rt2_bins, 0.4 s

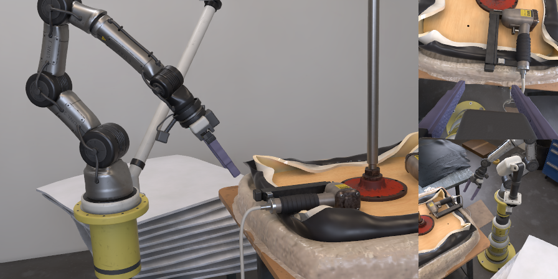R 256 124 120, 40 34 -85, 70 -71 5, 80. Camera 943 -994 529, -53 81 -25, 84 54 -6

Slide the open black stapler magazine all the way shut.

1 128 128 128 128 128 128 0
